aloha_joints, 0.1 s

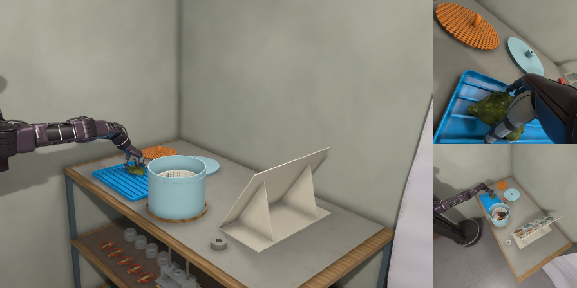R joints 84 1 -116 38 72 -60 82, 676 -52 33, -5 3 -100, 86 -51 -6, 56, tips 12 -7 104, 12 86 105, 6 37 63, -8 34 55, -18 33 50. Torso joints 622. Base. Camera -495 -1524 835, 72 61 -34, 66 -75 4
[1.471, 0.010, -2.025, 0.658, 1.258, -1.047, 1.428, 0.69, 0.012, -0.007, 0.104, 0.012, 0.086, 0.105, 0.006, 0.037, 0.063, -0.008, 0.034, 0.055, -0.018, 0.033, 0.050, 0.622, 0.000, 0.000, 0.000]

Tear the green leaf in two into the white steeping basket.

[1.471, 0.009, -2.026, 0.656, 1.258, -1.045, 1.425, 0.68, 0.012, -0.004, 0.104, 0.012, 0.083, 0.105, 0.006, 0.037, 0.063, -0.008, 0.034, 0.056, -0.018, 0.033, 0.050, 0.622, 0.000, 0.000, 0.000]
